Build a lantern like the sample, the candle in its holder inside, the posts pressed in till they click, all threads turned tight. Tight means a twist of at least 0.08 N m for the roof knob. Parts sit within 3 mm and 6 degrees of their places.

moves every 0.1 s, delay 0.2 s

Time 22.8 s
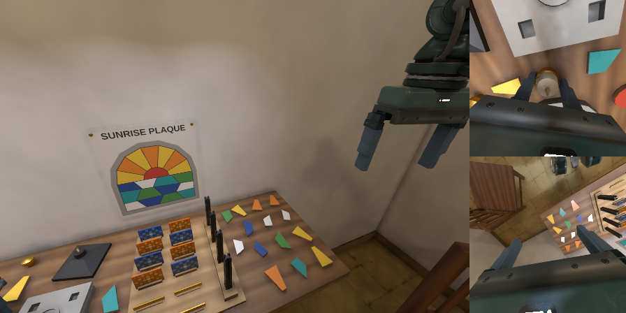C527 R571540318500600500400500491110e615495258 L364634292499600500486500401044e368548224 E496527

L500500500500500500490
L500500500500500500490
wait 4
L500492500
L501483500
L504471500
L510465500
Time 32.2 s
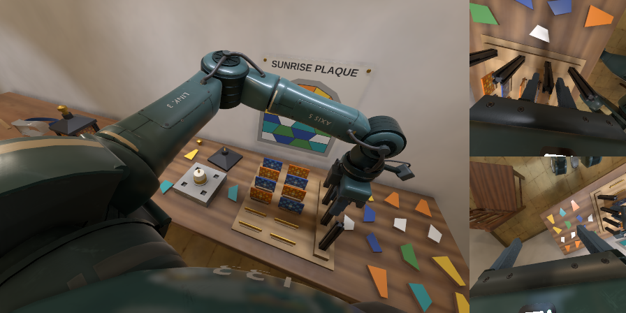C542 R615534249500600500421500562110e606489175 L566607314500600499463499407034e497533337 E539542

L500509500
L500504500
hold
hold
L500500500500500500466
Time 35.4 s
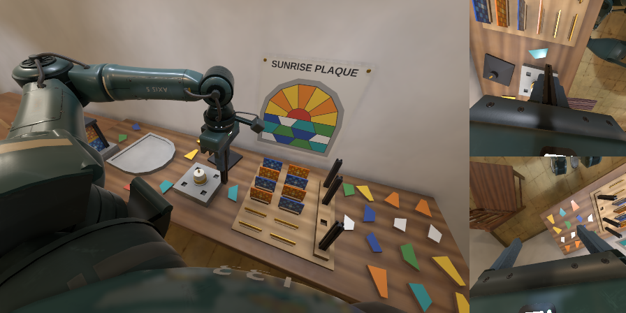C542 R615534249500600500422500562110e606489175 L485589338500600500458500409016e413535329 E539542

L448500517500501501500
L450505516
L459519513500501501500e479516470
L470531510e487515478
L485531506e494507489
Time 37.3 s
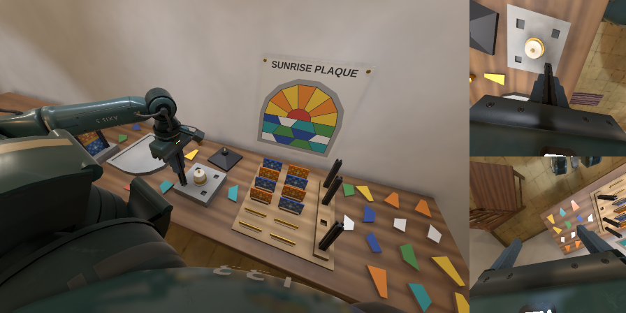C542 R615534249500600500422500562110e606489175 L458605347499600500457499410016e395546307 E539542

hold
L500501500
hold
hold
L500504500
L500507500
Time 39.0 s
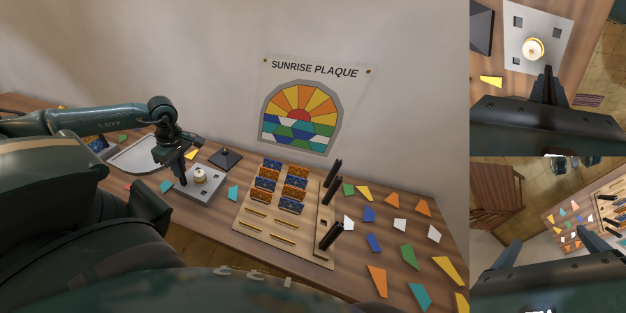C542 R615534249500600500422500562110e606489175 L458609347499600500457500410025e395546307 E539542

hold
hold
L500490500
L501478500
L501464500
L501455498e502504502
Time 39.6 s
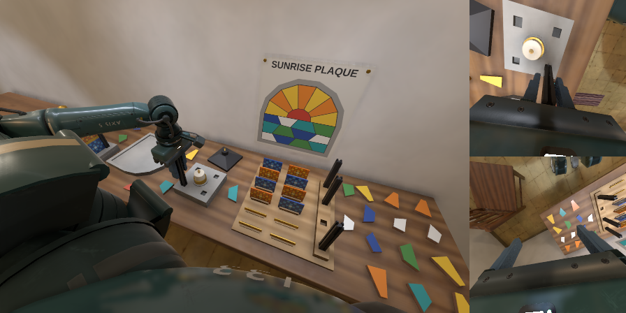C542 R615534249500600500422500562110e606489175 L458606347499600500457499410030e395546307 E539542

L509454495
L519460490500500500504
L533477483
L544493478499499500500
L550501475
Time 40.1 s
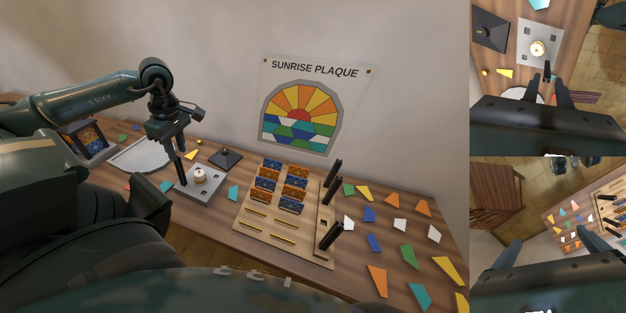C542 R615534249500600500422500562110e606489175 L463584344499600501457500410034e399543313 E539542

L551502475
L550502475500499500500
L550502475e545475532
L551502475500499499500
L551501475500498499500
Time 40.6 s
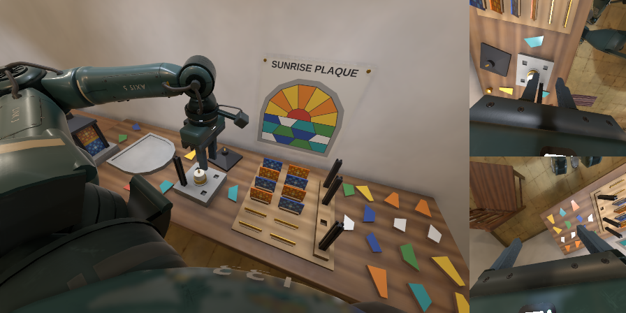C542 R615534249500600500422500562110e606489175 L492585330498600500458499409034e418531332 E539542

L550502475
L551502475499499499500
L551502475
L551502475500499499500e562487505
L551502475e562489500
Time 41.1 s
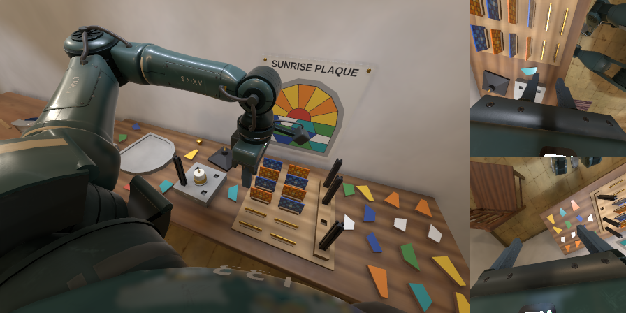C542 R615534249500600500422500562110e606489175 L517585318498600499460499408034e450522343 E539542

L552502475500499499500e562493495
L552502475e559497491
L551501476500499499500e555498487
L549502477500498499500e551500484
L544503478
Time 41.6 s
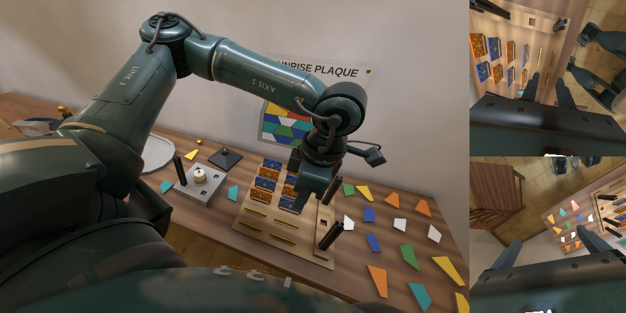C542 R615534249500600500422500562110e606489175 L544586305499600500461499408034e482519340 E539542

L530507485
L516512493
L506511499
L502507501
L500503501
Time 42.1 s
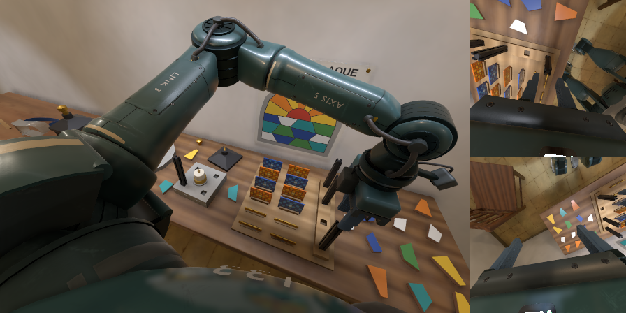C542 R615534249500600500422500562110e606489175 L560590297499600499463499407034e497521334 E539542

hold
hold
hold
hold
L500506500
L499514499
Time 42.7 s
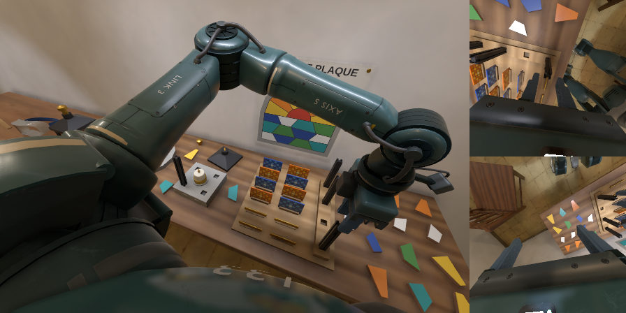C542 R615534249500600500422500562110e606489175 L560591297499600500463499407034e496521335 E539542

L499524499
L500530500
L500533500
L500531500
L500524500
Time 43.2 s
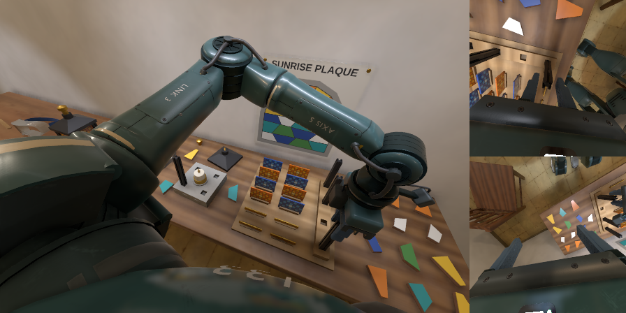C542 R615534249500600500422500562110e606489175 L560604297499600500463499407034e498528335 E539542

L501516500
L501508501
L500504500
hold
hold
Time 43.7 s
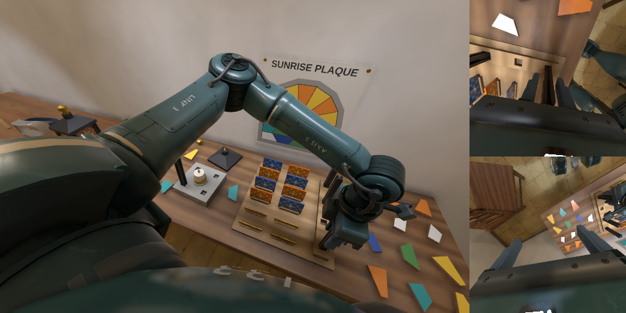C542 R615534249500600500422500562110e606489175 L560611297499600500463499407034e500532335 E539542

L500500500500500500466
hold
hold
hold
hold
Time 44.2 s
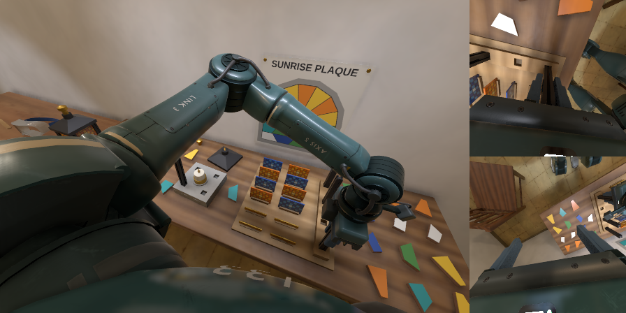C542 R615534249500600500422500562110e606489175 L560612297499600500463499407016e500532335 E539542

hold
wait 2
L500490500
L499480501
L492470506
L483467512e477478508
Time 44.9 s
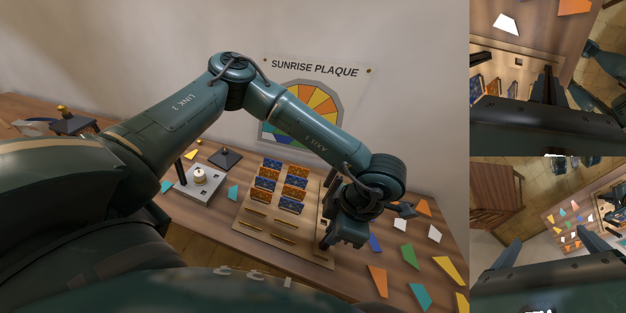C542 R615534249500600500422500562110e606489175 L559606297499600500463499407016e499530335 E539542

L471474521
L461487528500501501500
L457495532
L457495533500501500500
L457495533500501500500
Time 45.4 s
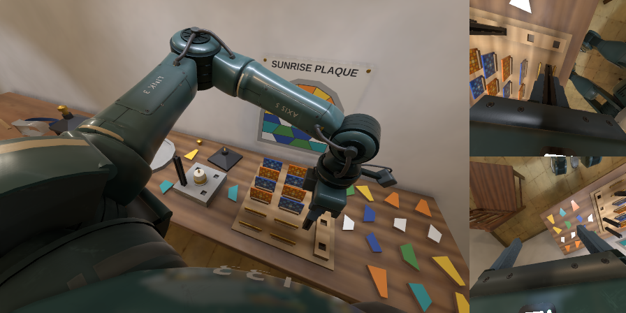C542 R615534249500600500422500562110e606489175 L543597309499600500462499408016e479524342 E539542

L456495532e444500504
L456495532500501501500e446500499
L456495532e446502495
L456495532500501501500
L457494532
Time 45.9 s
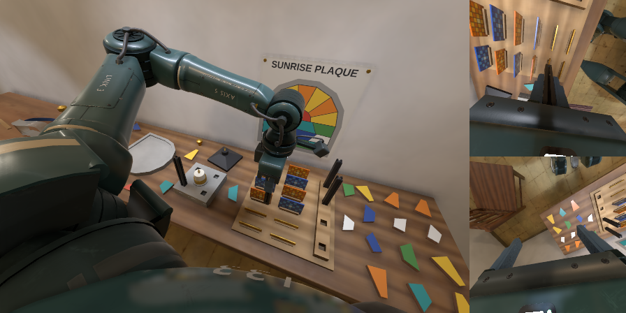C542 R615534249500600500422500562110e606489175 L517594327500600499460499408016e448525343 E539542

L457495532500501500500
L457495533
L456495533
L456494533500501501500
L457495533
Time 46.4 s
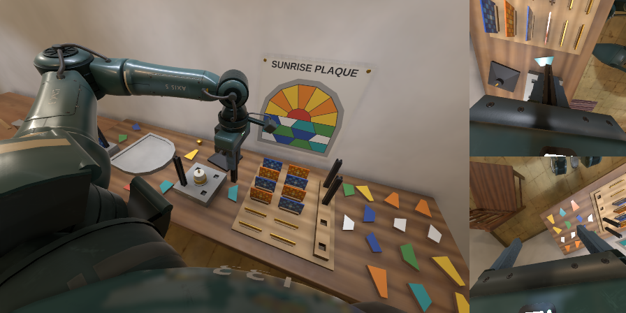C542 R615534249500600500422500562110e606489175 L496592343500600499459499409016e422531334 E539542

L457495533501501500500
L457497532501501500500
L459502531
L467517525500501501500
L476530518
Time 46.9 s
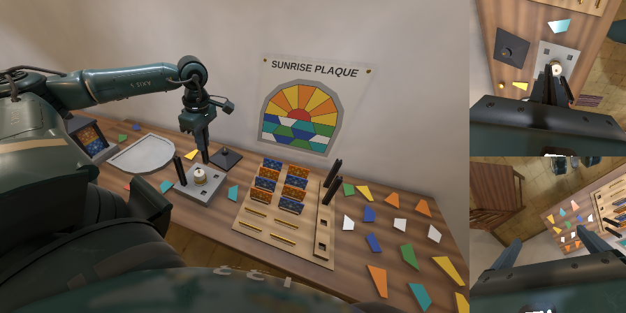C542 R615534249500600500422500562110e606489175 L471591361500600500457499410016e407538324 E539542

L488530510
L496522504
L500514500
L501508500
L501504500
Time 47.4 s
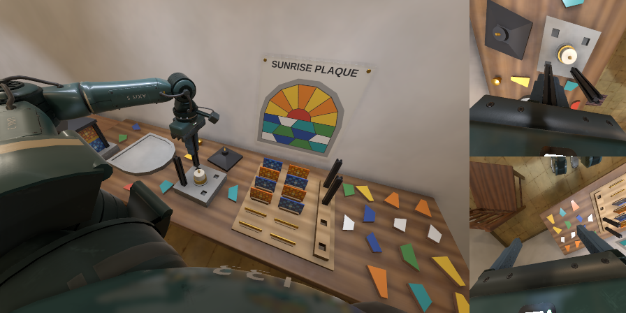C542 R615534249500600500422500562110e606489175 L466603365499600500457499410016e406540322 E539542

L500502500
hold
hold
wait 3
L501504500
L501507500
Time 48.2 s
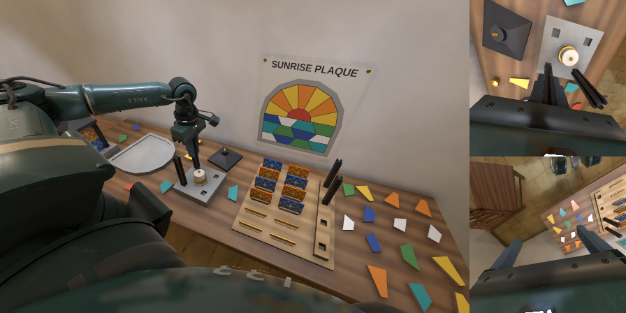C542 R615534249500600500422500562110e606489175 L466604365499600500457499410016e406540322 E539542

L501508500
L500507500
L500504500
hold
hold
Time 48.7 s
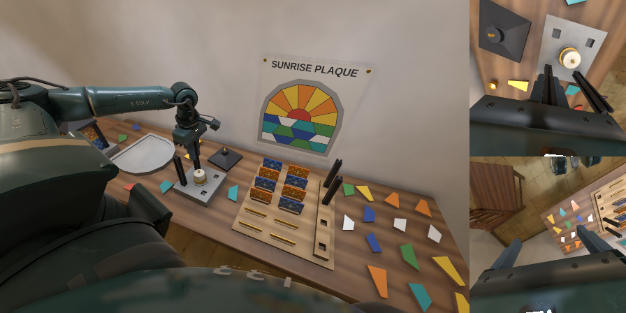C542 R615534249500600500422500562110e606489175 L467608365499600500457499410016e406540322 E539542

L500503500
L500507500
L500509500
L500510500
hold
hold
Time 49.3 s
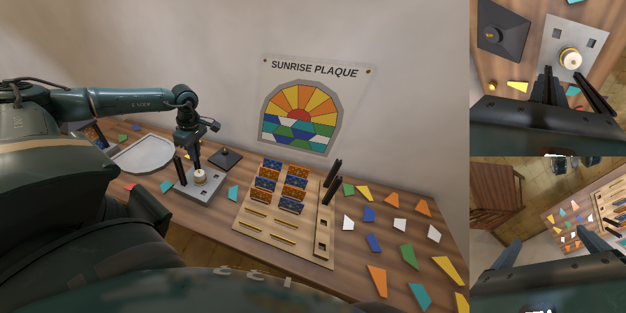C542 R615534249500600500422500562110e606489175 L467609365499600500457500410016e406540323 E539542

hold
L500505500
L500501500499500500514
hold
L500500500
hold
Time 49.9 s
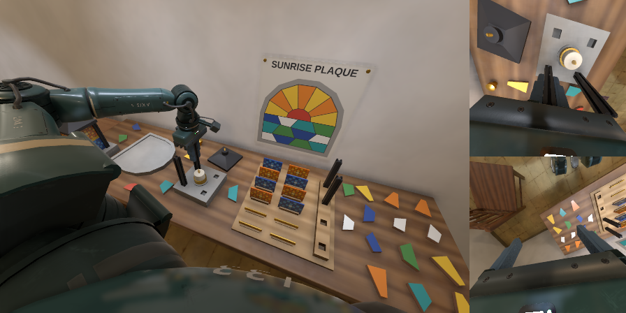C542 R615534249500600500422500562110e606489175 L467609365499600500457499410023e406540323 E539542

hold
hold
L500490500
L500479500
L500465500
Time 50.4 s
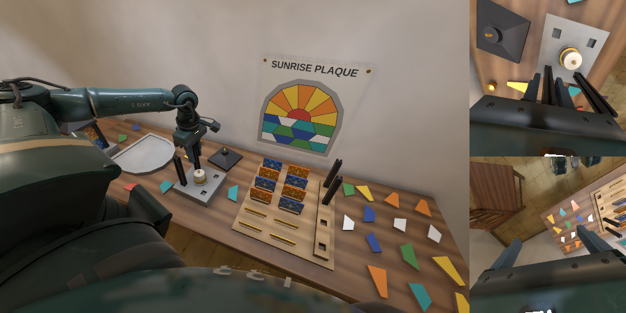C542 R615534249500600500422500562110e606489175 L466608365499600499457499410030e406540322 E539542

L501456499
L509453496
L520459493500500500504e511489509
L535476489500499500500e520484516
L546492485e527482521
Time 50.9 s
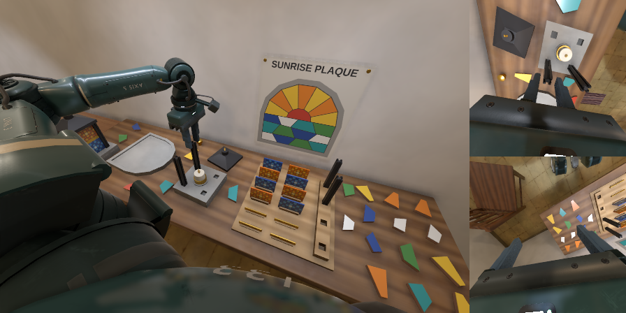C542 R615534249500600500421500562110e606489175 L469588364499600500457499410030e408537324 E539542

L552501483
L553502482500499500500
L553502482
L553502483
L553502483499499499500e547486517
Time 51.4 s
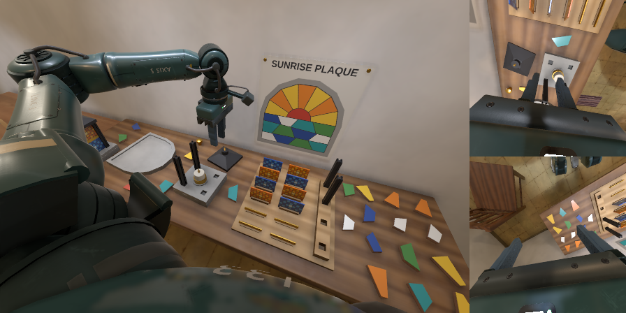C542 R615534249500600500422500562110e606489175 L497584355499600500458499409034e425528336 E539542

L552501483e547485513
L552501483500499500500e549490511
L552502483500499500500e551493508
L552502483500499499500
L552501483500499499500
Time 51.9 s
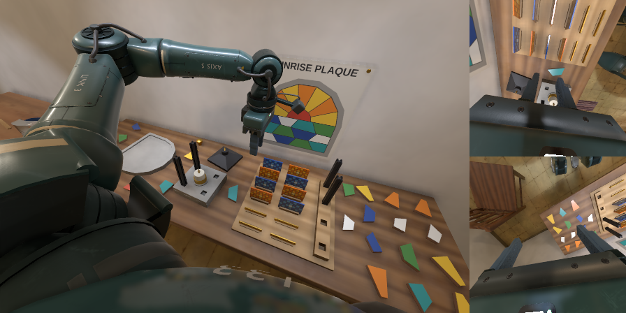C542 R615534249500600500422500562110e606489175 L523586347498600499460499409034e452522343 E539542

L553501483
L553501483500499499500
L552501483
L552502483500499500500
L550501483e550500482
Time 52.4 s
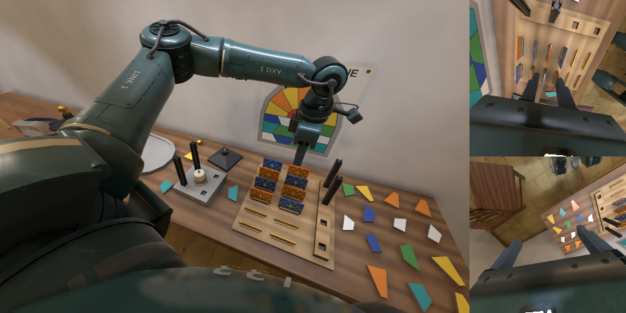C542 R615534249500600500422500562110e606489175 L551586338499600499461499408034e479522341 E539542

L546502485501499499500
L531507490
L514512496
L504510500
L501507500
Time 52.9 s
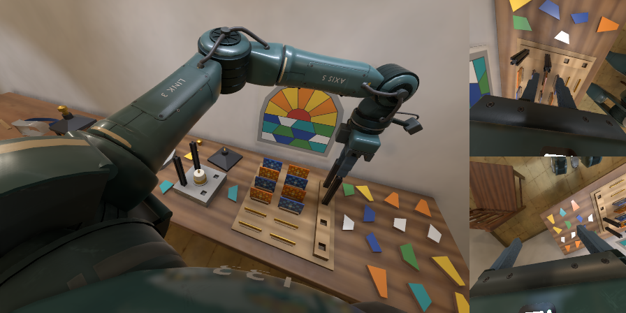C542 R615534249500600500422500562110e606489175 L573589331499600499463499407034e499524334 E539542

hold
hold
hold
hold
hold
L499507501
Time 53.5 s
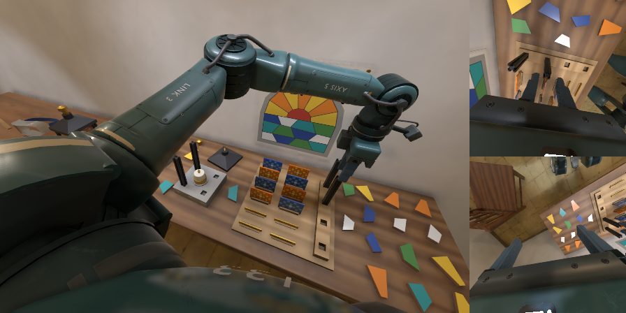C542 R615534249500600500422500562110e606489175 L573591331500600499463499407034e499525334 E539542

L499515502
L499524501
L500530500
L500533500
L500531500
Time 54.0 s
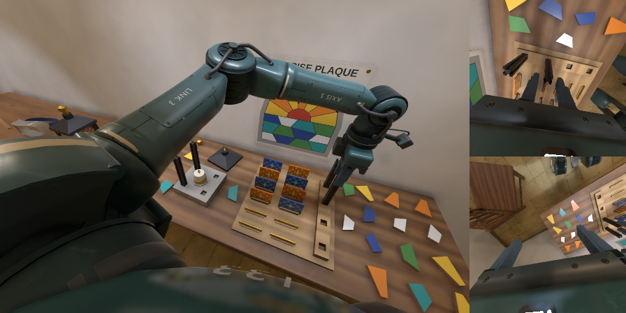C542 R615534249500600500422500562110e606489175 L573600331500600499463499407034e500530335 E539542

L500524500
L500516500
L501509500
L501505500
hold
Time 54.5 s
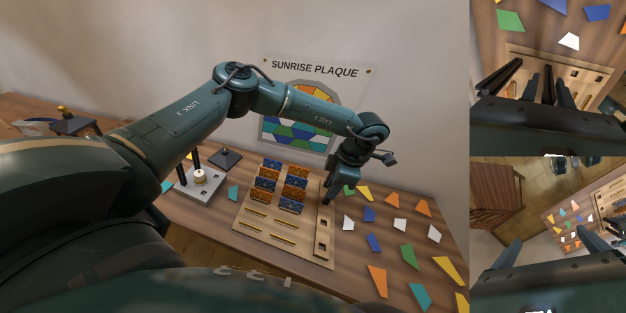C542 R615534249500600500422500562110e606489175 L573612331500600499463499407034e501536335 E539542

hold
L499500500500499500466
hold
L500499500500500500500
hold
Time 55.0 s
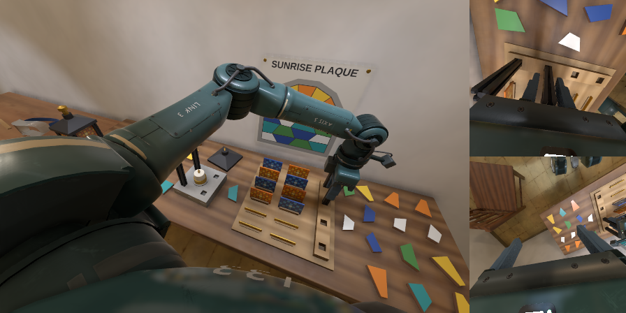C542 R615534249500600500422500562110e606489175 L573612331500600499463499407018e501536335 E539542

hold
L500500500
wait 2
L500491500
L499480500
L496466500
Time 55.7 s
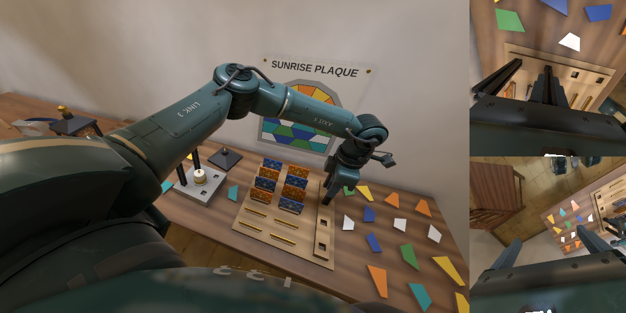C542 R615534249500600500422500562110e606489175 L573610331500600499463499407016e501536335 E539542

L489459500
L475463502500501500500
L460474503
L450485505499501501500e454485515
L447493505499501501500e451489513
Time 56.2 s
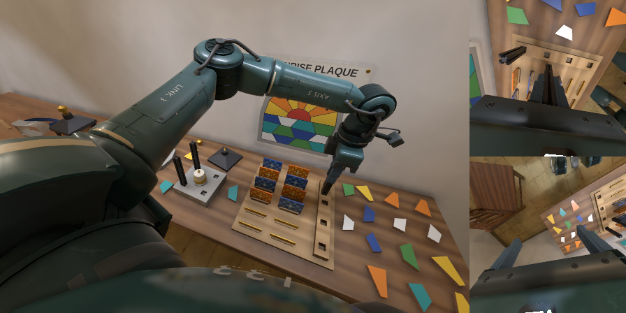C542 R615534249500600500422500562110e606489175 L563594332500600500462500407016e489525339 E539542

L446498504500501501500
L446499504500501501500
L445498504500501501500
L445498505
L446498505500501501500
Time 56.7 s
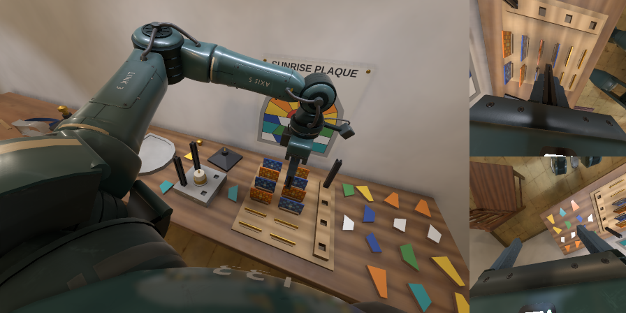C542 R615535249500600500422500562110e606489175 L535591334500600500460500408016e461523344 E539542

L446498504
L446498504500501501500
L445498504499502500500
L445498505
L446499505500501501500
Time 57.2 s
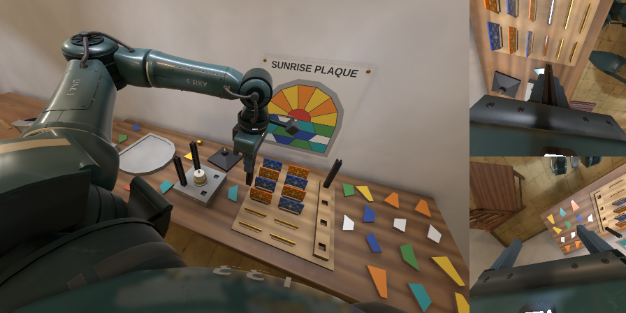C542 R615534249500600500422500562110e606489175 L503590336500600499458500409016e431527338 E539542

L446501504
L449506504500501501500
L459519503
L472531503500501501500
L485531502
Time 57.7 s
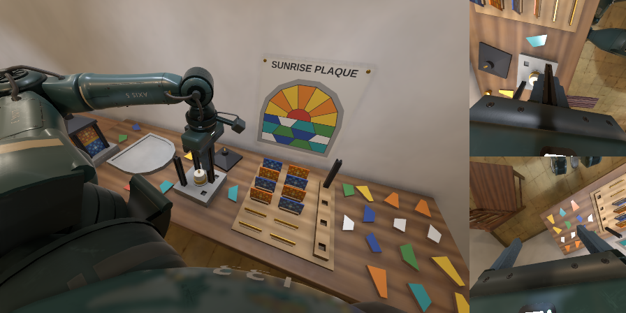C542 R615534249500600500422500562110e606489175 L478595337500600500457499410016e406538322 E539542

L495523501
L499514500
L500508500
L500504500
L500502500
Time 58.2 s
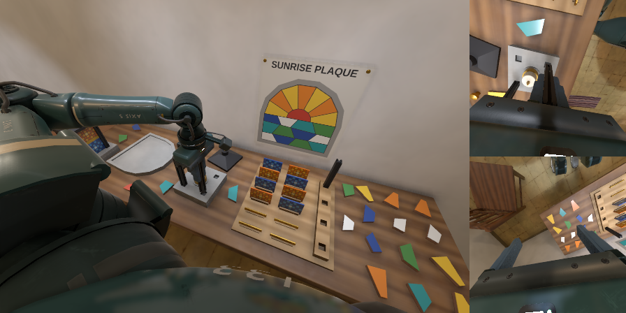C542 R615534249500600500422500562110e606489175 L476604338499600500456499410016e404541320 E539542

hold
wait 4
L500503501
L500507501
L500508501
L500506501
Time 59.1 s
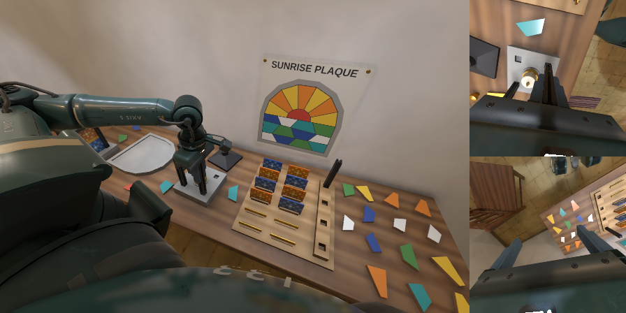C542 R615534249500600500422500562110e606489175 L476606338499600500457499410016e404541320 E539542

L500504500
hold
hold
hold
L500503500
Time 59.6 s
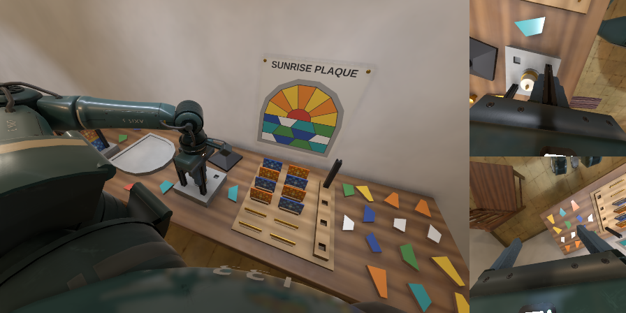C542 R615534249500600500422500562110e606489175 L476608338499600500457499410016e404541320 E539542

L500507500
L500509500
L500509500
L500510500
hold
hold
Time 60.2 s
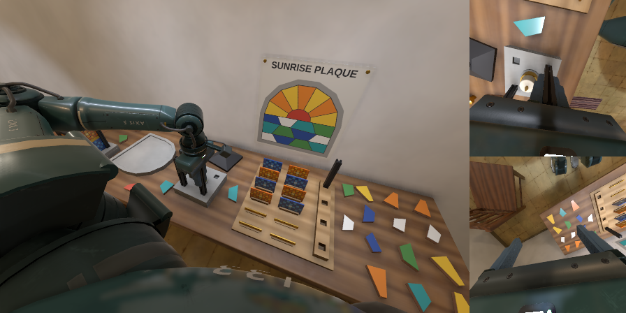C542 R615535249500600500422500562110e606489175 L476609338500600500456500410016e404541321 E539542

L500505500
L500501500500500500514
L500500500
L500499500500500501500
hold
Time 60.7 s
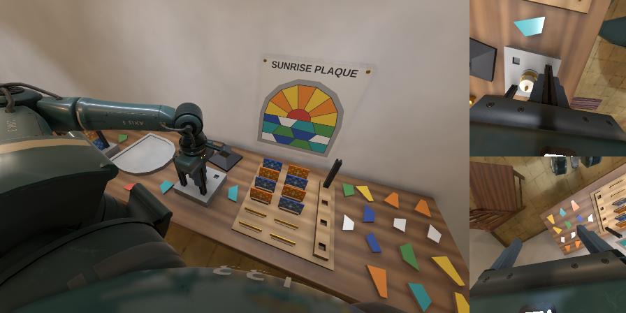C542 R615534249500600500422500562110e606489175 L475609338500600500457500410030e404541320 E539542

hold
hold
L500491500
L500481500
L500468500
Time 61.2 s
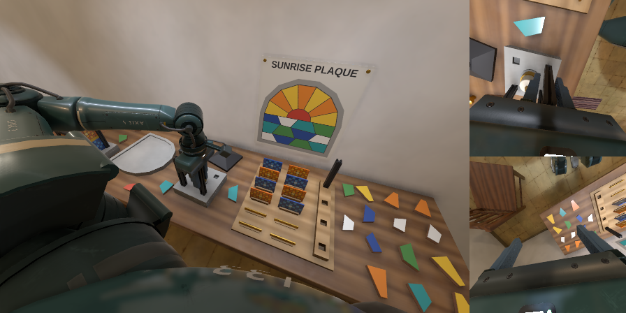C542 R615534249500600500422500562110e606489175 L475608338499600500457499410030e404541320 E539542

L501458500
L507453500
L516457501500500500504
L531473503e528479524
L545490504499499500500e540471531
